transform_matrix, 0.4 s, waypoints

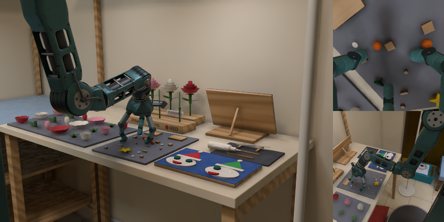R 442 165 28, -3 16 -99, -71 -70 -9, 72, tips 0 -44 152, 39 22 151, -39 22 153. Base. Camera -219 -875 387, 59 78 -21, 79 -61 -2
matrix: 0.705 -0.708 -0.033 0.442 -0.696 -0.700 0.160 0.165 -0.136 -0.090 -0.987 0.028; gripper: 0.072; thumb: 0.000 -0.044 0.152; index: 0.039 0.022 0.151; middle: -0.039 0.022 0.153
base: 0.000 0.000 0.000

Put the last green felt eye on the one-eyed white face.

matrix: 0.708 -0.704 -0.050 0.437 -0.687 -0.704 0.183 0.186 -0.164 -0.095 -0.982 0.019; gripper: 0.065; index: 0.041 0.024 0.155; middle: -0.038 0.022 0.152
